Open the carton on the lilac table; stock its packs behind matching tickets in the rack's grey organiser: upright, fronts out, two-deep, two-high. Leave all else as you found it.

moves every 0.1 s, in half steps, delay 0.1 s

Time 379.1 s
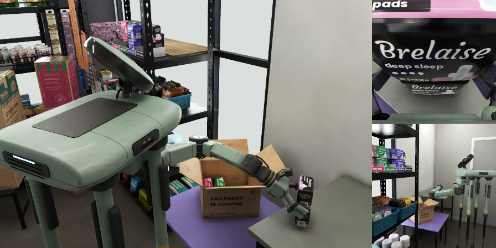C523 R609684484580550468463500407119e512671579

hold
hold
R498500499500500500466
hold
R500500500
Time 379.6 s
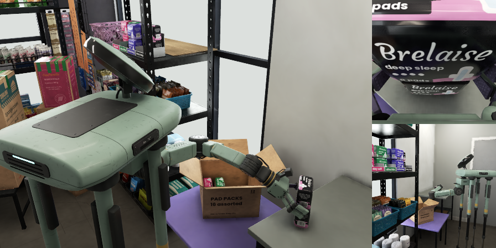C523 R609684484581550468463500407119e512671579

hold
hold
hold
hold
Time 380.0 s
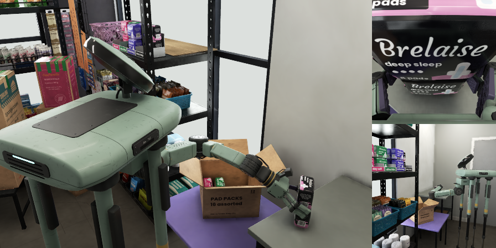C523 R609684484580550468463500407090e512671579

hold
hold
hold
hold
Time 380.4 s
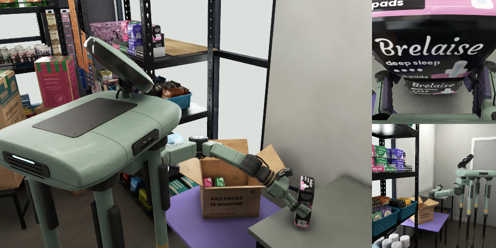C523 R609684484580550468463500407086e512671579

hold
hold
hold
hold
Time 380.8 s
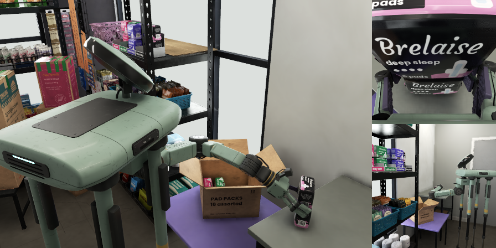C523 R609684484580550468463500407086e512671579

R502480501e504478502
R500458500
R500438500
R498428499
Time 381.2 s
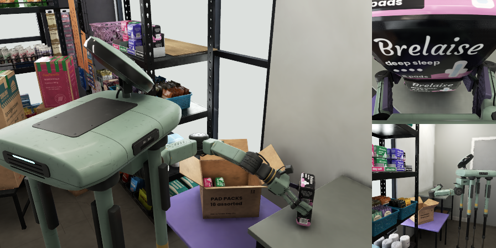C523 R609679484580550468463500407086e513665579

R484414505500502500500
R466412514500504500500
R443420525501506498500
R426438532500508500500
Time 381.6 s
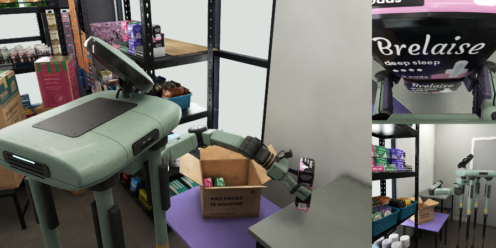C523 R606663486580550467461500408086e512657581

R418448534498510499500
R414448537498510499500
R415450535499510497500
R415450535499510497500
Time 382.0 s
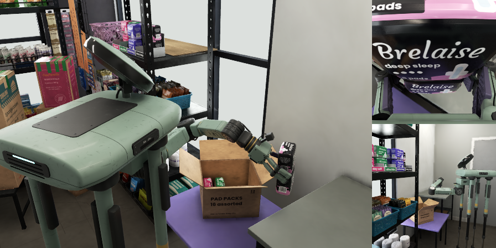C523 R586649494578549461455500411086e494653591

R415450535498510499500
R412448536500512500500
R412448536500512500500
R416448538498510499500
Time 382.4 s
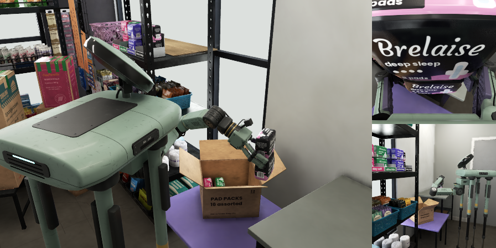C523 R570640500576548456449501414086e482653596

R417450536498510499500
R414448537498510499500
R417448536498510499500
R422452534498510499500
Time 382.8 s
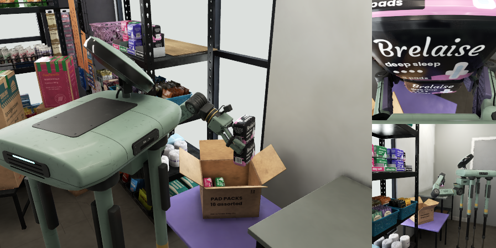C523 R549628509573547449443501418086e464656599

R436462528500508500500
R456472520500506500500
R479484510
R494494504
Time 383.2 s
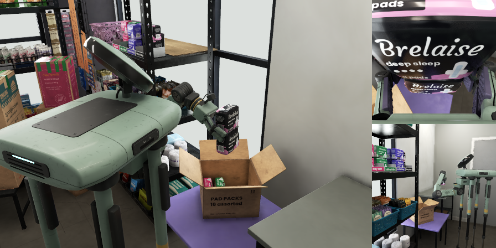C523 R538621514570546446439501421086e459657599

hold
hold
hold
hold
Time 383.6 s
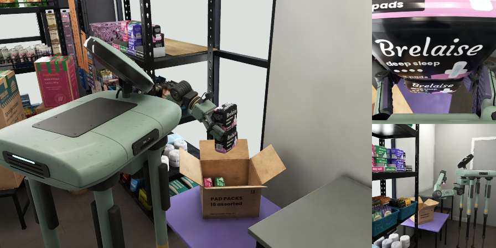C523 R537620514570546446438501421086e459658599

hold
hold
hold
E508492
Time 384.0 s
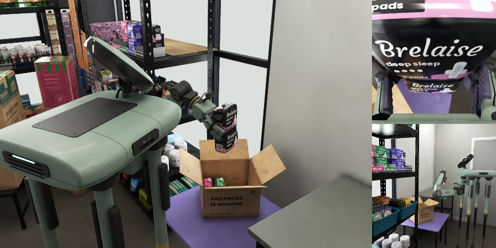C523 R537620514570546446438501421086e459658599

E531468
E564435
E596404
E616385
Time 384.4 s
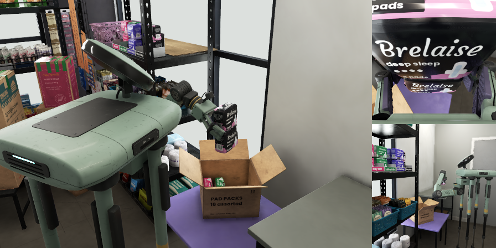C523 R537620514570546446438501421086e459658599

E617383
E599401
E566434
hold
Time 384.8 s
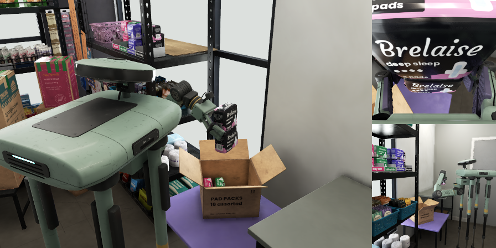C523 R537620514570546446438501421086e459658599

hold
hold
hold
hold
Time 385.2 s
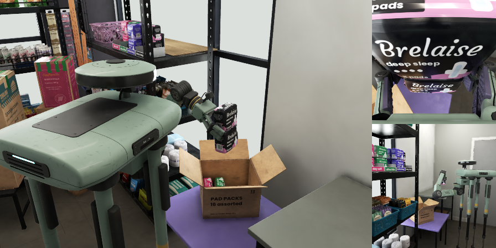C523 R537620514570546446438501421086e459658599

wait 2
B500501500
B502505500
B503510500
B505514500
B506518500
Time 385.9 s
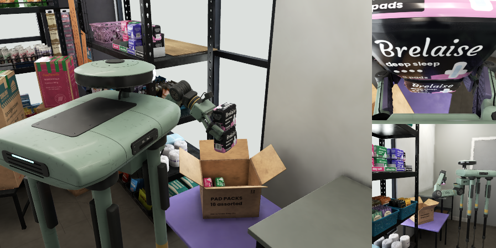C523 R536620516570546446438501421086e457658600

B508522501
B509526501
B510529501
B511533500
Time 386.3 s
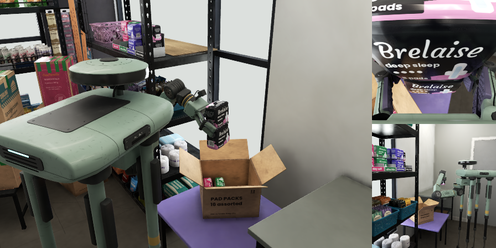C523 R529620523570546446438501421086e450658607

B512535500
B513538500
B514540501
B514542501
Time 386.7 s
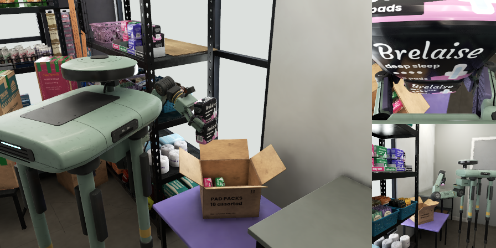C523 R518620535570546446439501421086e440658619

B515544501
B515544501
B515544501
B515545501
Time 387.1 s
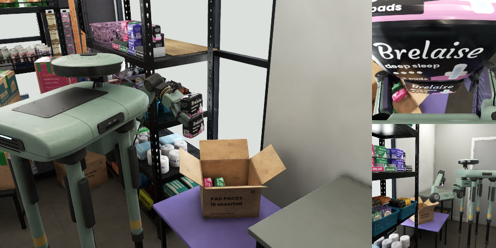C523 R504620549570546446439501421086e426658633

B515545500
B515543500
R502500499 B515542501
B514541501
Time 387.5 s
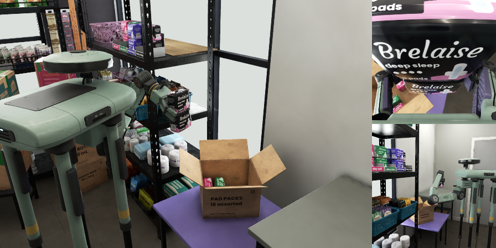C523 R489620565570546446439501421086e408658651

B513538501
B512536500
B511532500
B510529500
